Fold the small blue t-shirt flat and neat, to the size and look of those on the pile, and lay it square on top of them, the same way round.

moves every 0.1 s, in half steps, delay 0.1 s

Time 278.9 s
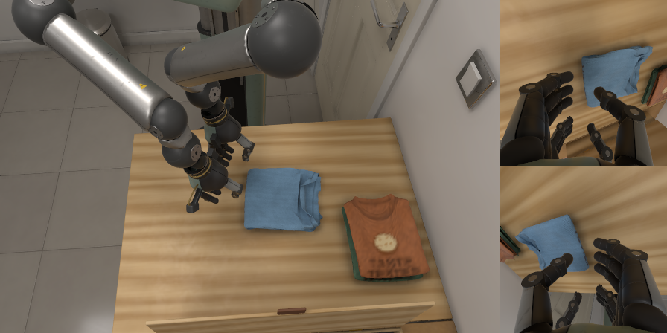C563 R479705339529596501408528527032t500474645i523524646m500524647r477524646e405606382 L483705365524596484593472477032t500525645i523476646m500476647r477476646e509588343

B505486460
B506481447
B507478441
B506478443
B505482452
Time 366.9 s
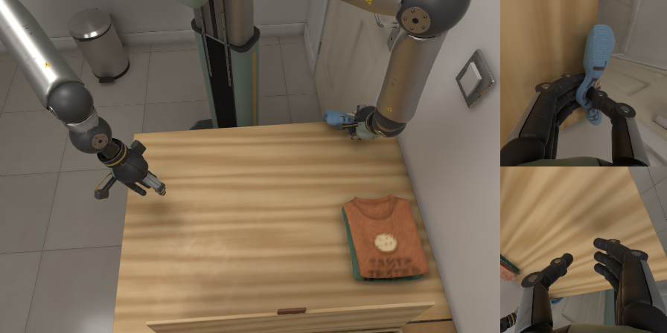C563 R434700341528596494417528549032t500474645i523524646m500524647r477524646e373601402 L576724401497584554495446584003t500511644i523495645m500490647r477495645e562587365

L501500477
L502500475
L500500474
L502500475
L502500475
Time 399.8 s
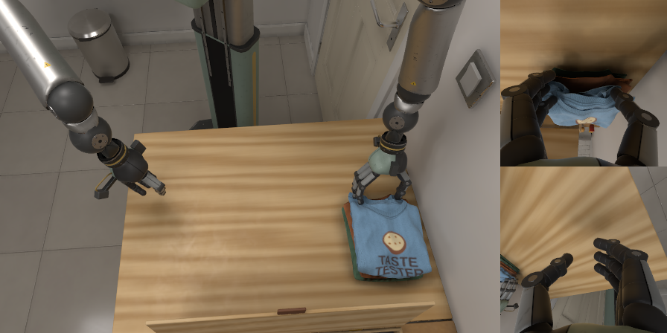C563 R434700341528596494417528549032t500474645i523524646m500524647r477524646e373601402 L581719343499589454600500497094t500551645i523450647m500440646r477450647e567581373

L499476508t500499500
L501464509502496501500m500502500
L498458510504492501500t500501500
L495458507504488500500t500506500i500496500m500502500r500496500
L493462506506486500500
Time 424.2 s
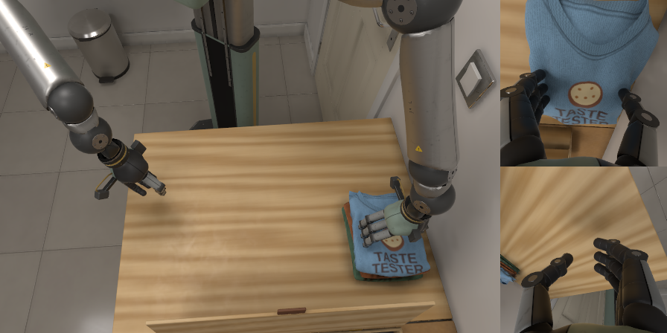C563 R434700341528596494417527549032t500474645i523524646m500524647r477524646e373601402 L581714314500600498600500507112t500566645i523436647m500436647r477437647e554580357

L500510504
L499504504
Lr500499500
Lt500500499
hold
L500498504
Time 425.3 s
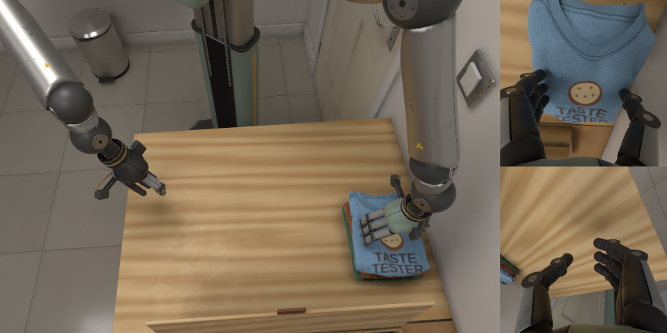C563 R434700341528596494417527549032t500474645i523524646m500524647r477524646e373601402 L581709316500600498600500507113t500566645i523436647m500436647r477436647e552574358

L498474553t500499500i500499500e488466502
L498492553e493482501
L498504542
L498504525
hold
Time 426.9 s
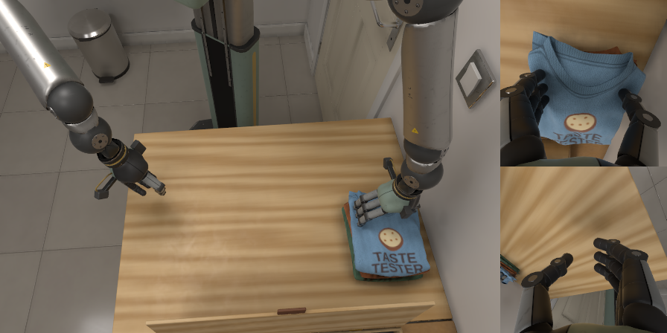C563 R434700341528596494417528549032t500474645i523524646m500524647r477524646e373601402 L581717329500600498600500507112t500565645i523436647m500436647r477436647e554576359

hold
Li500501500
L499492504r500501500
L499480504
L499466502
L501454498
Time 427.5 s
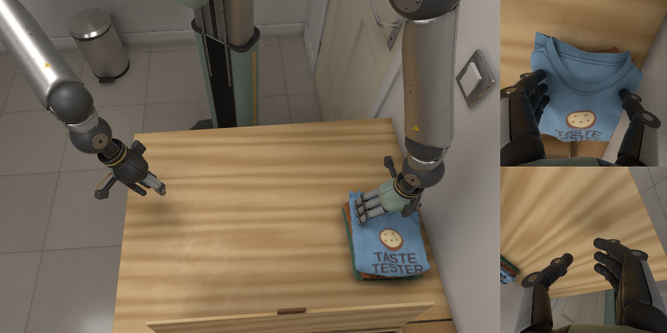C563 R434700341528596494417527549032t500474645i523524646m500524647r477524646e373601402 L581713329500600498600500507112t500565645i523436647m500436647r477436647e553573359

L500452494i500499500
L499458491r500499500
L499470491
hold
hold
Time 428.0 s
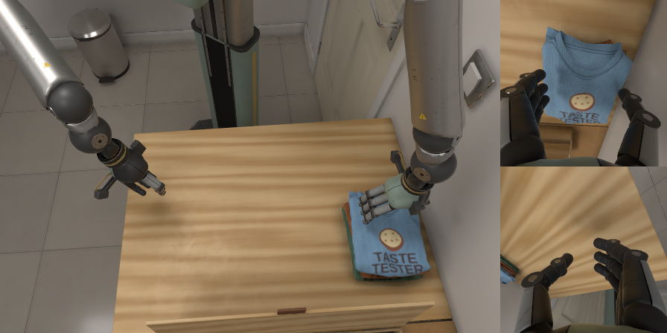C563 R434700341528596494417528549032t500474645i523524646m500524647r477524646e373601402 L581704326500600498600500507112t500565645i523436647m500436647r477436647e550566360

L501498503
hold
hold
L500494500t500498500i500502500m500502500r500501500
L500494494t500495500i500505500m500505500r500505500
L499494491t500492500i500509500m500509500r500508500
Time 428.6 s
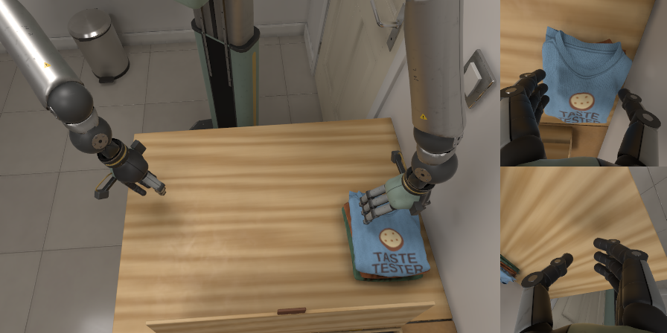C563 R434700341528596494417528549032t500474645i523524646m500524647r477524646e373601402 L581704326500600498600500507110t500564645i523436647m500437647r477436647e550566360

L500494494t500489500i500511500m500511500r500511500
L500492494i500511500m500512500r500511500
L499494493t500493500i500511500m500512500r500512500
L499496493t500495500i500512500m500512500r500512500
L500496494t500494500i500512500m500512500r500512500
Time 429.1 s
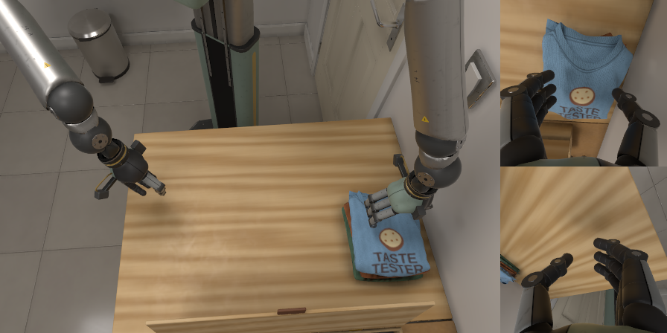C563 R434700341528596494417528549032t500474645i523524646m500524647r477524646e373601402 L581703323500600498600500507084t500554645i523451647m500453646r477451647e550566359

L500496494t500493500i500512500m500512500r500512500
L500498494t500491500i500512500m500512500r500512500
L500500494t500490500i500505500m500505500r500505500
L499500493t500490500i500505500m500505500r500505500
L500502494t500490500i500504500r500504500
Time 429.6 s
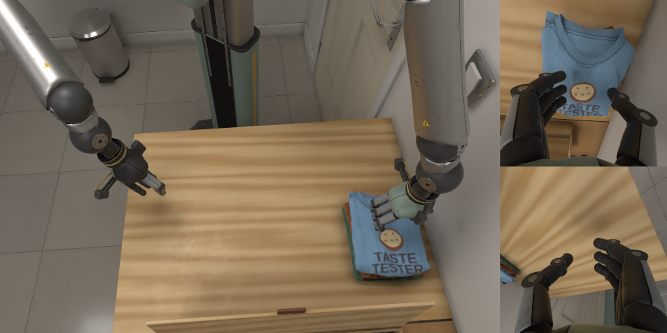C563 R434700341528596494417528549032t500474645i523524646m500524647r477524646e373601402 L581703320500600498600500507059t500544645i523466647m500467647r477466647e550567359

L500502494t500490500
L500502494t500498500i500502500m500502500e497514490
L500502494t500495499i500504499m500504499r500504499
L499500497t500498500i500501500m500501500r500501500
hold
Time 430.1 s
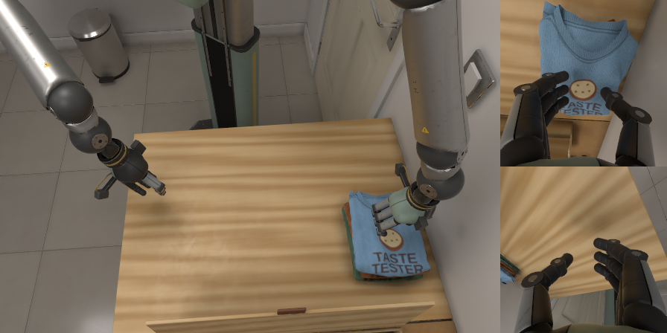C563 R434700341528596494417527549032t500474645i523524646m500524647r477524646e373601402 L581704318500600498600500507047t500535645i523470646m500471646r477470646e550569358

Lt500495499i500501500m500501500r500501500
Lt500499500i500499500m500499500r500499500
L501500503t500499500
L499512502
L499524504
L500530504
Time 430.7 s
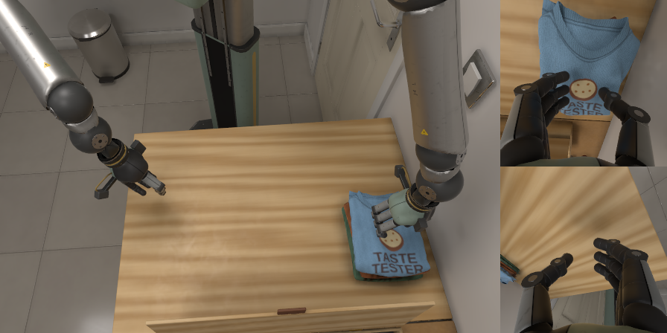C563 R434700341528596494417528549032t500474645i523524646m500524647r477524646e373601402 L581706317500600498600500507045t500533645i523470646m500470646r477470647e551572357

L501528503500500500500
L499524502
L499520504
L499516504
L499512504
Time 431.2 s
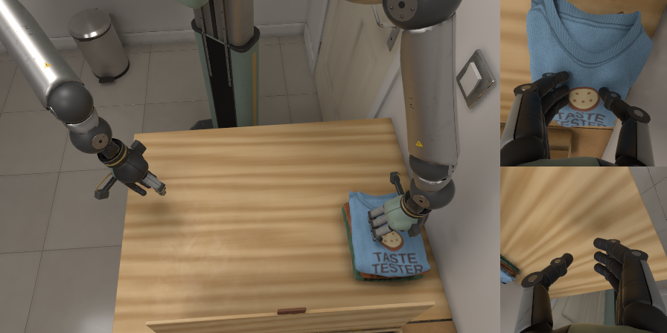C563 R434700341528596494417528549032t500474645i523524646m500524647r477524646e373601402 L581714318500600498600500507045t500533645i523470646m500470646r477470647e553578357

L499510504
L499510504
hold
L500502504
Lt500499500
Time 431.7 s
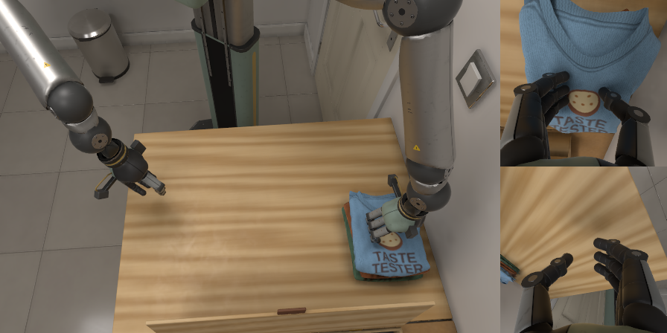C563 R434700341528596494417528549032t500474645i523524646m500524647r477524646e373601402 L581716317500600498600500507045t500533645i523470646m500470646r477470646e554580358

Li500499501m500499501
hold
hold
Li500498501m500499501
hold
Lm500498500
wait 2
L499492504i500498500
L499478504r500500501
L499466504
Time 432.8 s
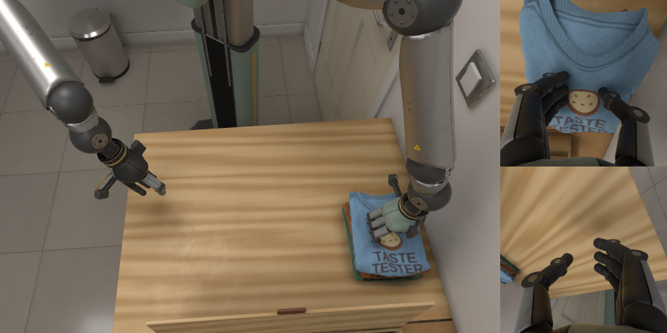C563 R434700341528596494417527549032t500474645i523524646m500524647r477524646e373601402 L581715317500600498600500507045t500532645i523469647m500469647r477469646e554579358

L499458502i500499500m500500501
L500458489498500499500i500501500m500501500
L500462474496500499500r500500499
L502474458496500500500
L504486446496500500500e494520489
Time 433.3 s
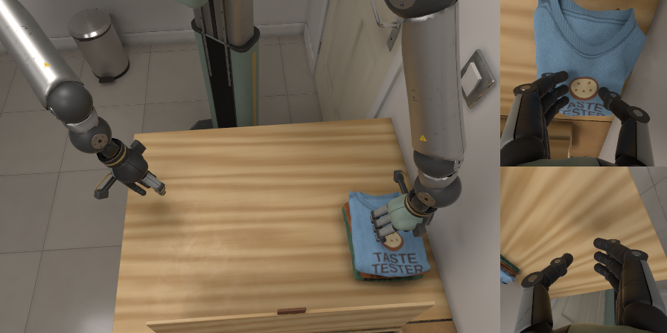C563 R433700341528596494417528549032t500474645i523524646m500524647r477524646e373601402 L581706313501600496600500507045t500532645i523469647m500469647r477470647e551573357

L504500446496500500500
L502510453496500500500
L500520468
L500526485
L499526497
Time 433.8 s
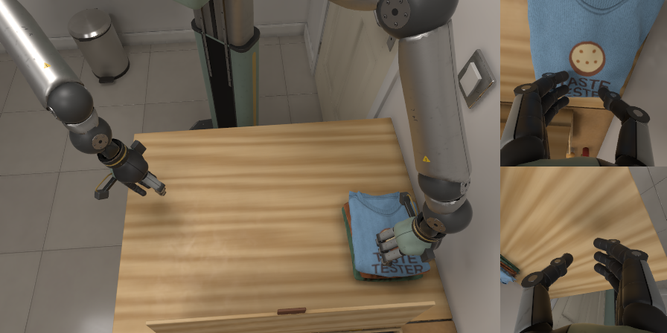C563 R434700341528596494417527549032t500474645i523524646m500524647r477524646e373601402 L582709300500600494600501507045t500532645i523469647m500469647r477469646e551582355

L499524502
L499520504498502499500
L500516504
L499512504
L498510506
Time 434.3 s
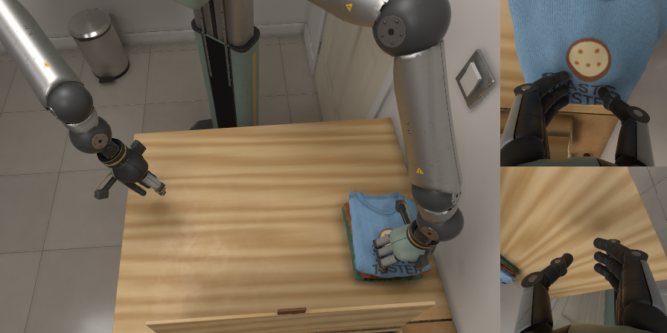C563 R434700341528596494417528549032t500474645i523524646m500524647r477524646e373601402 L582715300500600493600500507045t500532645i523469647m500469647r477469646e552588355

L500506506
hold
hold
Li500501500
L500498506
L500486506t500501500
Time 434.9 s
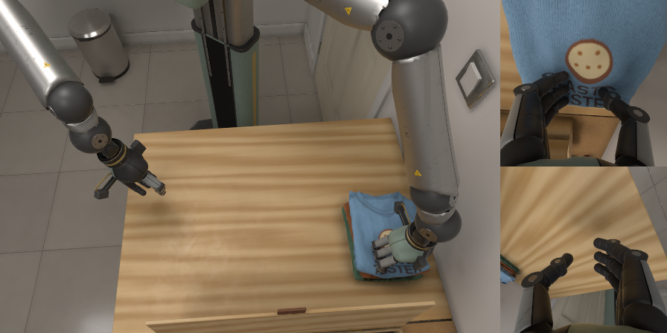C563 R434700341528596494417528549032t500474645i523524646m500524647r477524646e373601402 L582716300500600493600501507045t500532645i523469646m500470647r477469646e552589355

L500472506
L498462506
L497454507
L496446516
L496444526503500499500
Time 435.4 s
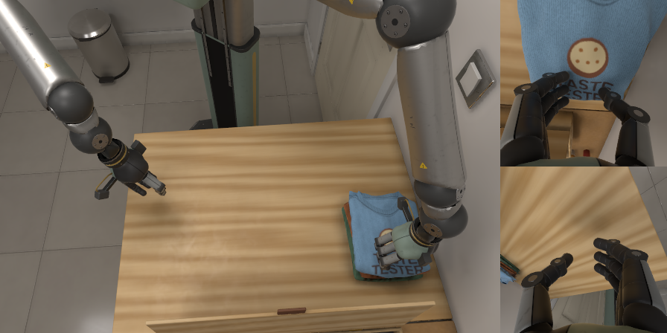C563 R434700341528596494417527549032t500474645i523524646m500524647r477524646e373601402 L582708300500600493600500507045t500532645i523470647m500470647r477469646e552579356

L494446543504500500500e485444505
L490450556506500500500i500499500e486442509
L489456565506498500500e485444511
L490466563506498502500
L495480539504500501500
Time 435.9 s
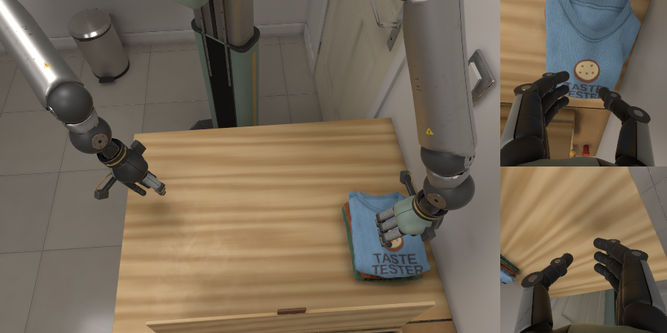C563 R434700341528596494417528549032t500474645i523524646m500524647r477524646e373601402 L580695313501600497600500508045t500533645i523470647m500470647r477469646e548562359

L497492514
hold
L499500502
hold
Lm500499500r500499500
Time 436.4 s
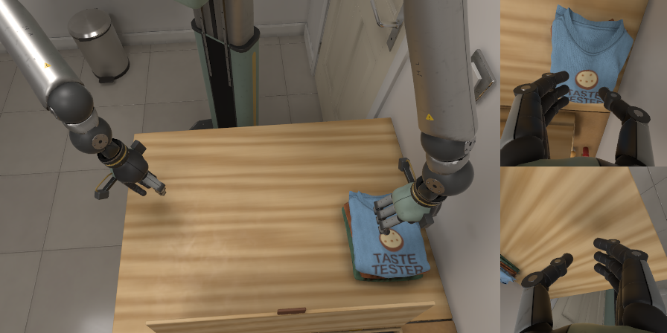C563 R434700341528596494417527549032t500474645i523524646m500524647r477524646e373601402 L579694316500600498600500507045t500533645i523469647m500470647r477469646e548561360

L496490520t500504500i500496500m500496500r500496500
L490480541503500499500t500507500i500492500m500492500r500492500
L486476557504500500500t500511500i500489500m500489500r500490500
L482478566504500500500t500512500i500488500m500488500r500488500
L482482571504500501500t500513500i500488500m500488500r500488500
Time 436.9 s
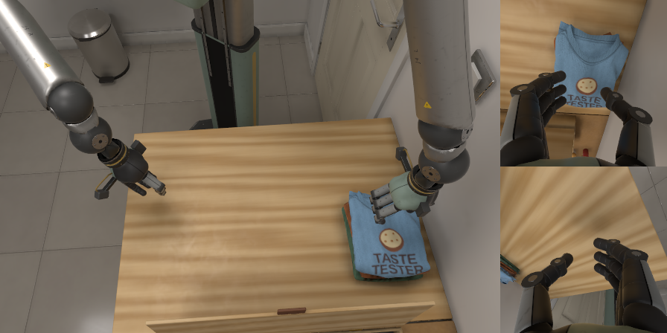C563 R434700341528596494417528549032t500474645i523524646m500524647r477524646e373601402 L577691325500600500600500507060t500539645i523461647m500461647r477462646e546554362

L483484569504500501500t500513500i500488500m500488500r500488500
L488488551504500501500t500513500i500488500m500488500r500488500
L495494524t500513500i500488500m500488500r500488500
Lt500513500i500488500m500488500r500488500
Lt500512500i500488500m500488500r500488500
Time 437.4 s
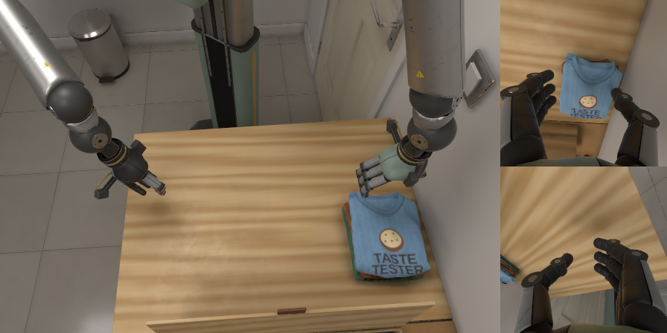C563 R434700341528596494417528549032t500474645i523524646m500524647r477524646e373601402 L574688337500600503600500507095t500557645i523444647m500444647r477444647e544549365

Lt500512500i500489500m500488500r500489500
L499498504t500514500i500492501m500488500r500488500
Lt500509501i500493500r500491500
Li500494500
Lt500502499m500499500
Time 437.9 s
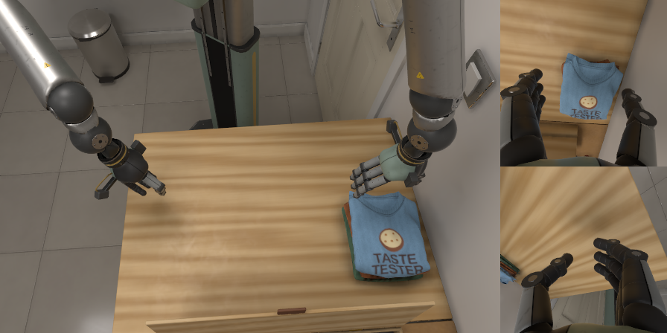C563 R434700341528596494417528549032t500474645i523524646m500524647r477524646e373601402 L574688337500600503600500507126t500574646i523429647m500426647r477426647e544549365

hold
hold
R499492514t500498500i500503500m500503500r500503500 L491494522503500499500
R498486525t500494500i500506500m500506500r500506500 L480488544t500501500
R497478535t500491500i500509500m500509500r500509500 L472482558502500501500e483476506
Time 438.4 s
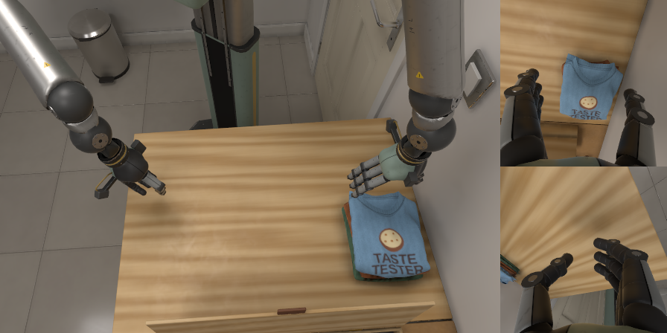C563 R434699343528596494417527549034t500473645i523525647m500525647r477525646e370600403 L573688340500600504600500507126t500575645i523425647m500426647r477426647e543547366

R496474543t500489500i500511500m500511500r500511500 L466480564502500501500
R496472548t500488500i500512500m500512500r500512500 L462480569
R496474548t500487500i500512500m500512500r500512500 L462480569504500501500
R498476542t500487500i500512500m500512500r500513500 L468482565
R500480537t500487500i500512500m500512500r500512500 L473484556504500500500
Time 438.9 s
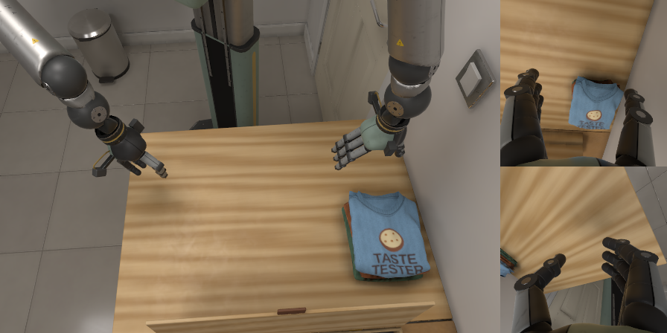C563 R433693354528596494418528549064t500459645i523540647m500540647r477540646e361596407 L564683357500600506600500507126t500576645i523425647m500426647r477426647e538539370

R500484528t500487500i500512500m500512500r500512500 L478488543
R497490518t500487500i500512500m500512500r500512500 L486494529
R498494510t500486500i500512500m500512500r500512500 L491496516
Rt500487500i500512500m500512500r500512500
Rt500489500i500512500m500512500r500512500 L501498503
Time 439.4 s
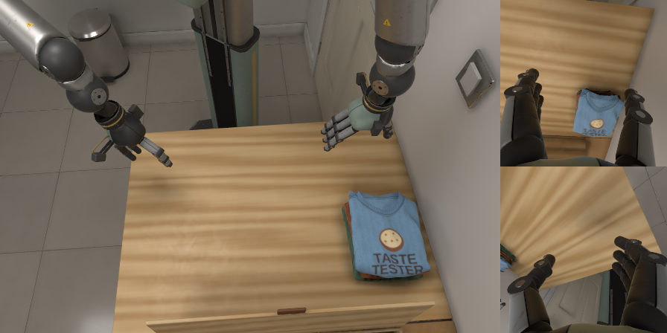C563 R433690359528596494417528549099t500441645i523558647m500558647r477558647e358595408 L559681365500600508600500507126t500576645i523425647m500426647r477426647e536536371

Rt500487500i500512500m500510500
Ri500507500m500508500r500510500
Ri500506500m500507500
Rt500495500
hold
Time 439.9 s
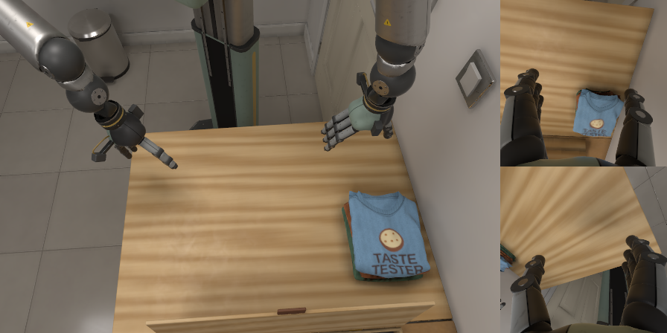C563 R433690359528596494417527549126t500427645i523573647m500573647r477574647e358595408 L560681365500600508600500507126t500576645i523425647m500426647r477426647e536536371

hold
hold
hold
Rt500501500
hold
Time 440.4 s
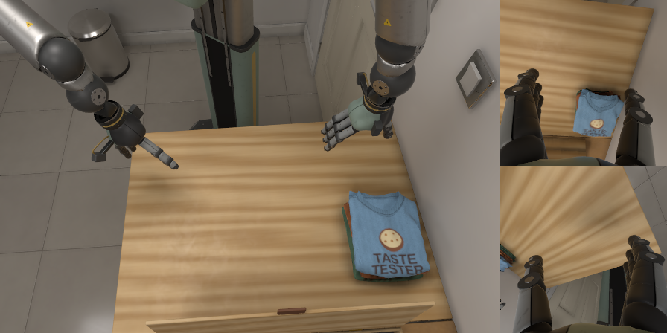C563 R433690359528596494417527549126t500424645i523574647m500575647r477574647e358595408 L560681365500600508600500507126t500576645i523425647m500426647r477426647e536536371

hold
hold
hold
hold
hold
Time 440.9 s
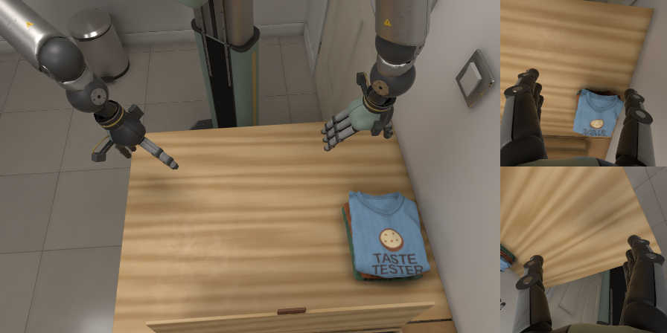C563 R433690359528596494417527549126t500425645i523574647m500575647r477574647e358595408 L560681365500600508600500507126t500576645i523425647m500426647r477426647e536536371

done
